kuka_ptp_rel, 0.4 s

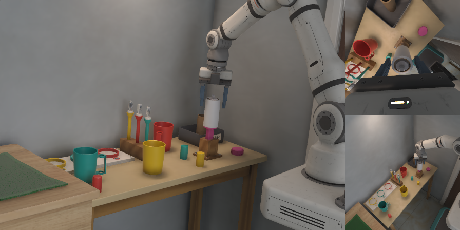R joints 13 28 98 0 53 -140, 591 -122 194, 1 0 -100, -80 -60 -1, 66. Torso joints 504. Base. Camera -602 1440 645, 64 -73 -25, -74 -67 7

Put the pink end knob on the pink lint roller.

PTP_REL {A1 1.24, A2 -3.66, A3 -3.18, A4 0.01, A5 6.87, A6 -2.53}
GRIP(62.1)
